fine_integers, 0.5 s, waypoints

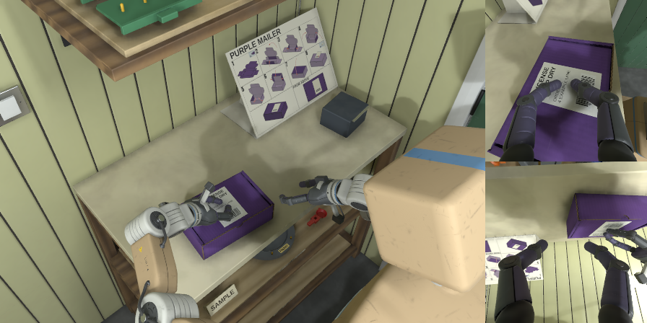R 449 -111 135, 76 16 -63, -11 99 11, 59, tips 0 -38 146, 0 37 146. L 552 48 83, 26 -75 -61, -95 -30 -4, 13, tips 0 15 145, 0 -15 146. Base. Camera -74 419 1053, 55 -39 -74, -57 -82 0
44901,-11056,13506,-642,22616,1882,5881,0,-3800,14628,0,3741,14648,55168,4820,8338,19542,-14743,10011,1337,0,1497,14536,0,-1500,14628,0,0,0

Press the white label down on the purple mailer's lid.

45042,-11060,13444,-630,22622,1895,5889,0,-3816,14629,0,3713,14703,54521,4957,9075,19659,-14794,9929,1490,0,1603,14614,0,-1512,14624,9,0,0
